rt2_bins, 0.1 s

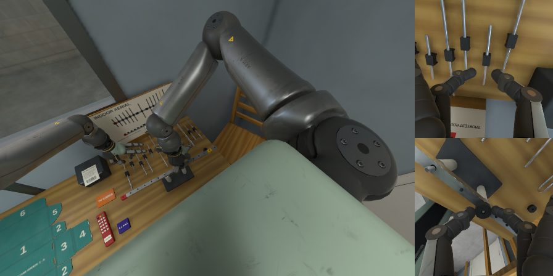R 391 -93 134, 4 -4 -100, 67 -74 6, 23, tips 0 -22 145, 23 98 133, 0 19 147, -23 101 131. L 613 125 72, 0 -6 -100, -1 100 -6, 23, tips 0 21 145, 23 -100 132, 0 -19 146, -23 -102 129. Base. Camera 112 -41 760, 43 -32 -84, -59 -81 0

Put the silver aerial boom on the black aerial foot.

0 128 128 128 128 127 89 241 128 128 128 128 125 129 128 128 128 128 123 132 128 128 128 128 128 128 209 128 128 128 128 128 128 128 128 128 128 128 128 128 128 128
